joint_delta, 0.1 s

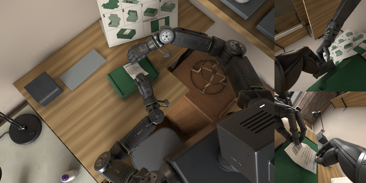R joints 64 37 -70 87 111 -48 -52, 548 -31 105, 6 37 -93, 15 92 37, 4, tips 13 31 105, 18 48 105, 3 48 105, -10 48 102, -24 50 92. L joints 26 25 -76 118 -64 -68 84, 467 -24 102, 86 -17 -47, -46 10 -88, 0, tips 12 -34 104, 16 -42 105, 3 -43 105, -10 -39 101, -23 -40 92. Torso joints 799. Base. Camera 217 225 943, 22 -21 -95, -54 -84 6

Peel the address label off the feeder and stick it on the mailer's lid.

R500500501500500500499499i500501500m500500500r500501500l500501500 L500500500498499501502501t501486495i501512495m500505497l500500500 B500500500
